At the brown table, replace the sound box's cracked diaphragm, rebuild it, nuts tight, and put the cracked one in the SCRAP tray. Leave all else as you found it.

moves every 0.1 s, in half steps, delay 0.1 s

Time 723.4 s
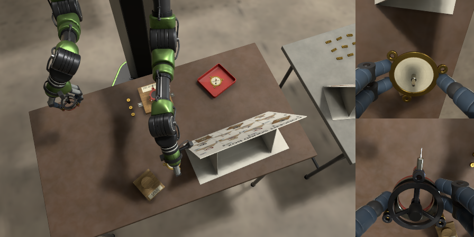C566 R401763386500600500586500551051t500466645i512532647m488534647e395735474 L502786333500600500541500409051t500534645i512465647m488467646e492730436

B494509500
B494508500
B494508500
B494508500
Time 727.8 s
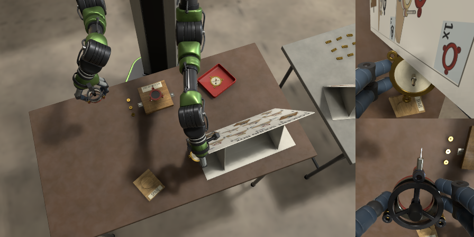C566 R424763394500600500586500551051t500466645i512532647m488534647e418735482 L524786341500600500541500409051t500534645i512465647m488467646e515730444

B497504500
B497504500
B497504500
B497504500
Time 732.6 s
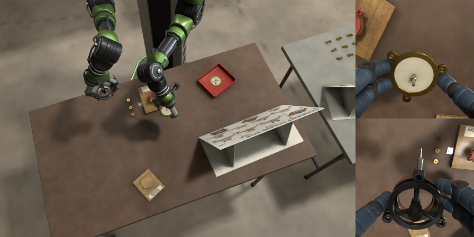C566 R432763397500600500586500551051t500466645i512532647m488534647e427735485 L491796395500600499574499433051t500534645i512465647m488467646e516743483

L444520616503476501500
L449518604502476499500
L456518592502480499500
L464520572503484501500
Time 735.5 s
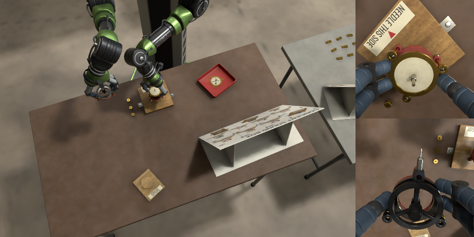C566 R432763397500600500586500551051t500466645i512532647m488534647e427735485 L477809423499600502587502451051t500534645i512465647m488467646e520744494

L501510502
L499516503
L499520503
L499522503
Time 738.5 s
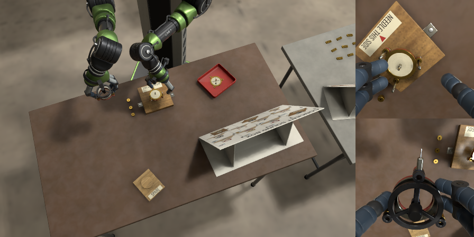C566 R432763397500600500586500551051t500466645i512532647m488534647e427735485 L486801423500600500588501452064t500541645i512460647m488460646e525744500

L621498510500494500500
R499498503 L623498509498494501500
L625498511497494499500
L625498511499494498500
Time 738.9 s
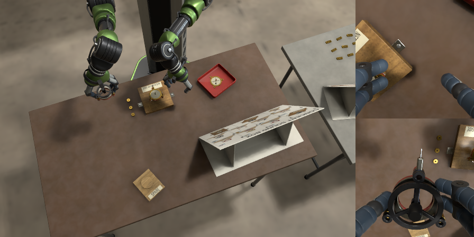C566 R432763397500600500586500551051t500466645i512532647m488534647e427735485 L507801424499600501590501456064t500541645i512460647m488460646e529743510

L627496510499492498500
L627496510499492498500
L627498510499494496500
L626498508499494496500
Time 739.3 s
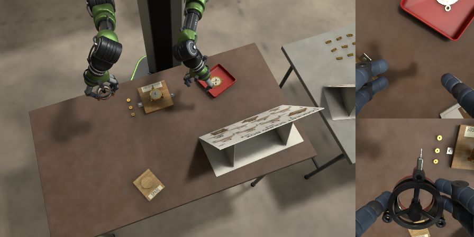C566 R432763397500600500586500551051t500466645i512532647m488534647e427735485 L530801426499600501591501460064t500541645i512460647m488460646e525742519

L626496508499494496500
L627496510499492498500
L627496510
L626496508499494498500
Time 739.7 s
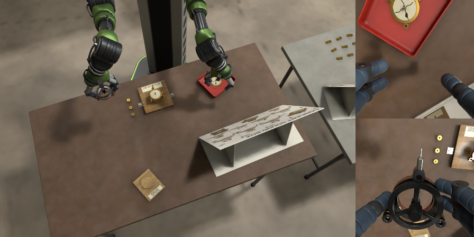C566 R432763397500600500586500551051t500466645i512532647m488534647e426735485 L552801427499600501593501463064t500541645i512460647m488460646e518742518

L628496508499494498500
L629498510499492498500
L629498510
L628496508499494496500
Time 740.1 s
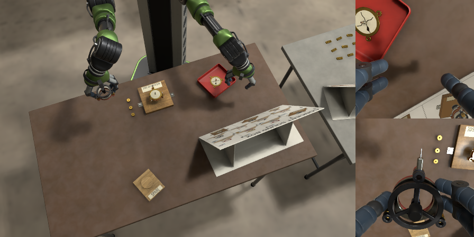C566 R432763397500600500586500551051t500466645i512532647m488534647e426735485 L575800429499600501594501467064t500541645i512460647m488460646e515743509

L628496508499494496500
L626496508499492498500
L627496510499492498500
L627494510
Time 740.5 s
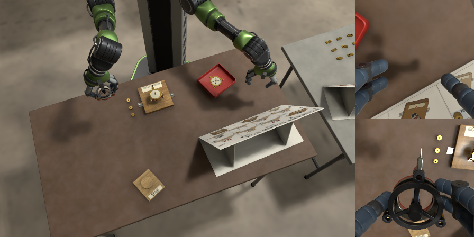C566 R432763397500600500586500551051t500466645i512532647m488534647e427735485 L598800430499600500596501471064t500541645i512460647m488460646e522744498

L627494510499494498500
L624494509499494498500
L614494510501494497500
L604494509501494497500
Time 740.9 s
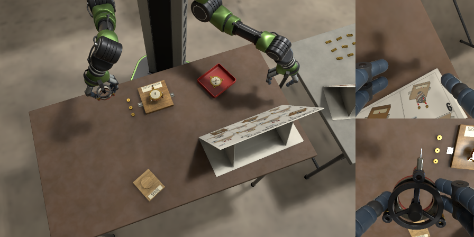C566 R432763397500600500586500551051t500466645i512532647m488534647e426735485 L621800431499600500597501475064t500541645i512460647m488460646e535743488

L587496508
L569496507499496498500
L550496505
L533496504
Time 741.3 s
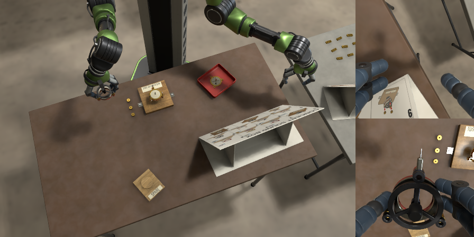C566 R432763397500600500586500551051t500466645i512532647m488534647e426735485 L639800432500600500597500478064t500541645i512460647m488460646e549739481

R502502506 L516496503500498500500
R509506510
R517514514
R525518519 L499498503
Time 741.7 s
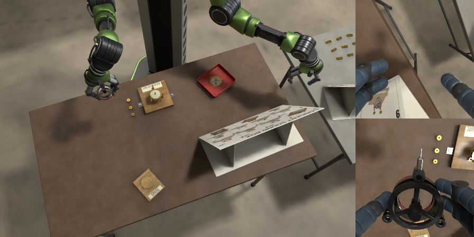C566 R433764397500600500586500551051t500466645i512532647m488534647e427735486 L642799432500600500598500479064t500541645i512460647m488460646e551738480

R533526525
R539532530
R548540533
R554546537 L499498503
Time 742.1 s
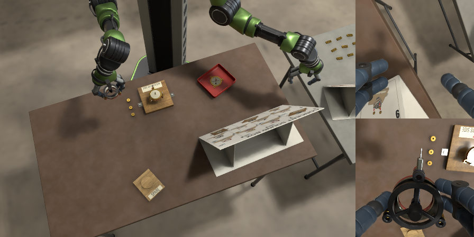C566 R440769401500600500586500551051t500466645i512532647m488534647e428737490 L642799432500600500598500479064t500541645i512460647m488460646e551738480

R564554543
R570560547
R577564551
R580568554
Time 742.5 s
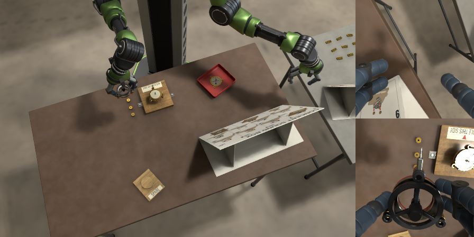C566 R452779408500600500586500551051t500466645i512532647m488534647e431738495 L643799432500600500598500479064t500541645i512460647m488460646e551738480

R580566554
R575564552
R567558546
R561552541
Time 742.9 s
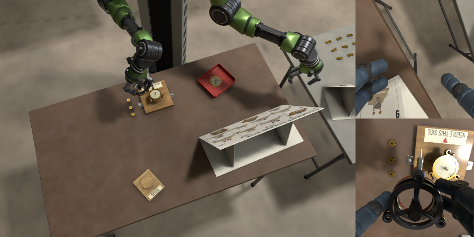C566 R464790416500600500586500551051t500466645i512532647m488534647e433739498 L643799432500600500598500479064t500541645i512460647m488460646e551738480

R553544536
R546538532
R531536524
R519534515
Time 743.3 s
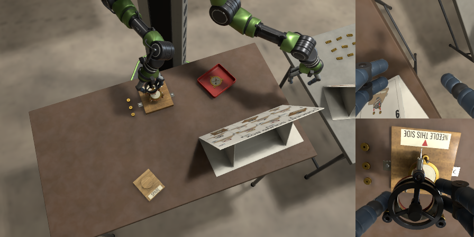C566 R475800423500600500586500551051t500466645i512532647m488534647e437738500 L643799432500600500598500479064t500541645i512460647m488460646e551738480

R509526508
R504518505
R499510504
R499502503
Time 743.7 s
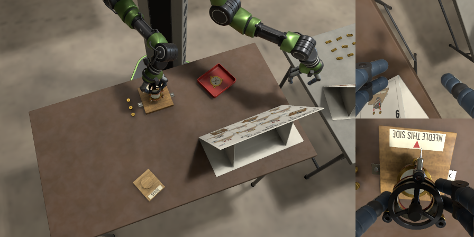C566 R477805425500600500586500551051t500466645i512532647m488534647e438738500 L643799432500600500598500479064t500541645i512460647m488460646e551738480

hold
hold
hold
R496502501497500505500
R494506502496500508500
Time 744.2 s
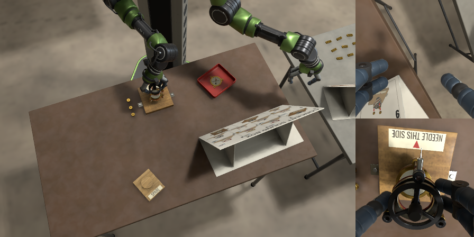C566 R477806424499600500586501551051t500466645i512532647m488534647e438738499 L642799432500600500598500479064t500541645i512460647m488460646e551738480

R494510502
R497510503
R499508503
R499508503
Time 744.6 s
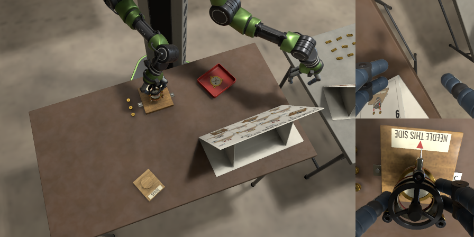C566 R477808424497600499586504551051t500466645i512532647m488534647e438738499 L643799432500600500598500479064t500541645i512460647m488460646e551738480

R499504503
hold
hold
R499504503
R499508503
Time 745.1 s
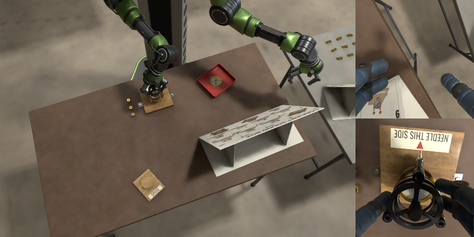C566 R477809424497600499586504551051t500466645i512532647m488534647e438738499 L643799432500600500598500479064t500541645i512460647m488460646e551738480

R499514503
R499516503
R499516503
R499516503
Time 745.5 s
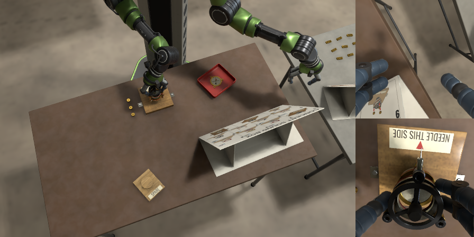C566 R477811424497600499586504551051t500466645i512532647m488534647e439737498 L642799432500600500598500479064t500541645i512460647m488460646e551738480

R499516503
R499514503
R499510503
R499506503
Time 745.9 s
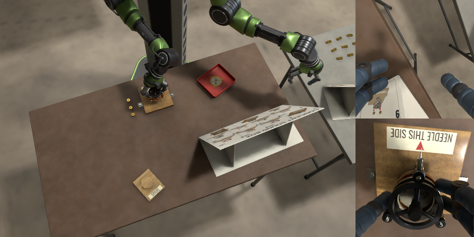C566 R477815424497600499586504551051t500466645i512532647m488534647e439737498 L643799432500600500598500479064t500541645i512460647m488460646e551738480

R499504503
hold
hold
L503500495
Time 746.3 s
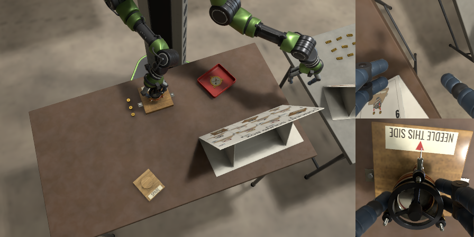C566 R477815424497600499586503551051t500466645i512532647m488534646e439737498 L642799432500600500598500479064t500541645i512460647m488460646e551738480

L510502484499502498500
L518504471499504498500
L527506458
L533508445498504501500
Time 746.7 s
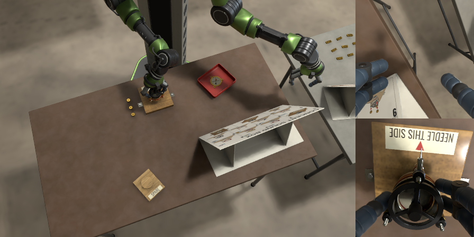C566 R477815424497600499586503551051t500466645i512532647m488534646e439737498 L645800429500600500597500477064t500541645i512460647m488460646e555736477

L538510435498504501500
L536512430
L532512429500502500500
L529510432
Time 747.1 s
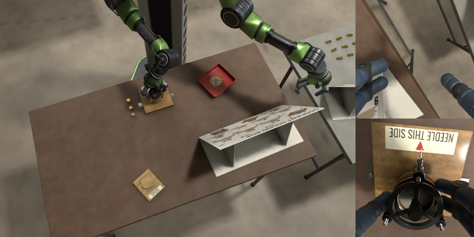C566 R477815424497600499586503551051t500466645i512532647m488534646e439737498 L651802418500600500597500476064t500541645i512460647m488460646e563731470

L526508435
L517506446
L503504457
L491502471
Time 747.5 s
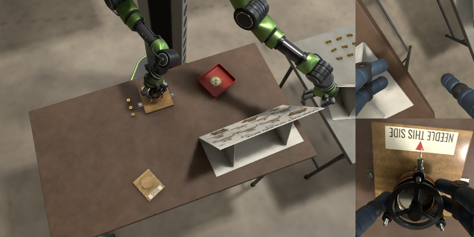C566 R477815424497600499586503551051t500466645i512532647m488534646e439737498 L656805405499600500597501475064t500541645i512460647m488460646e574719458

L482498483
L476498491
L475496493
L473498494
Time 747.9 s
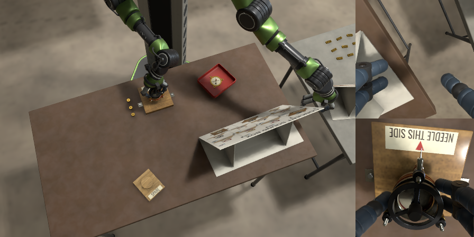C566 R477815424497600499586503551051t500466645i512532647m488534646e439737498 L654805402500600500597500475064t500541645i512460647m488460646e573719457

L470496491
L465498488
L462496487
L462496487
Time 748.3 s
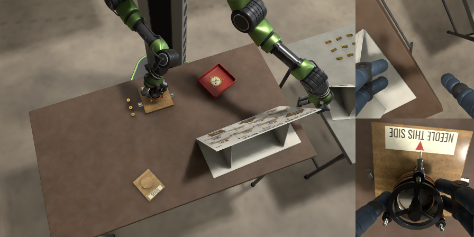C566 R477815424497600499586503551051t500466645i512532647m488534646e439737498 L649805400500600500597500475064t500541645i512460647m488460646e569722458

L460498487
L462498485
L462498487m500499501
L462496487
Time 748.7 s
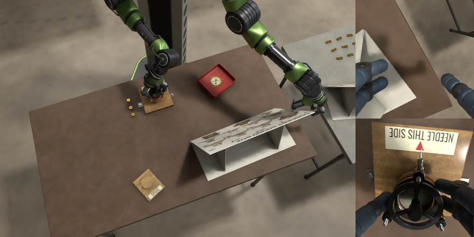C566 R477815424497600499586503551051t500466645i512532647m488534646e439737498 L642805397500600500597500475064t500541645i512460647m488460646e564725458

L462498487
L467498489
L474498491
L482498497
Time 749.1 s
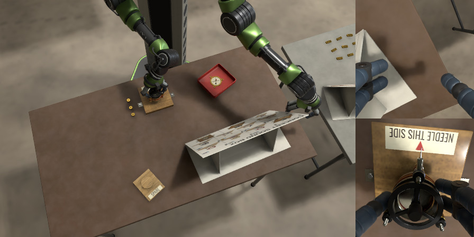C566 R477815424497600499586503551051t500466645i512532647m488534646e439737498 L636805394500600500597500475064t500541645i512460647m488460647e560727459

Lm500499499
hold
Lm500499499
hold
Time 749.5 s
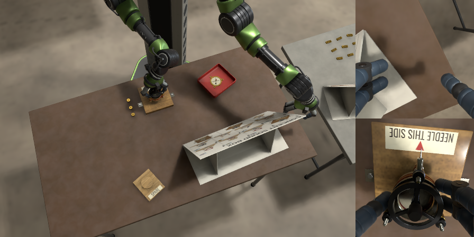C566 R477815424497600499586503551051t500466645i512532647m488534646e439737498 L634805393500600500597500475064t500541645i512460647m488460646e559728459

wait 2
L498496501
L498494501
hold
L497496503
hold
Lm500499501
hold
Rt500505499i500497499m500496499 L502496506
Rt500499500i500499500m500499500 L509496510
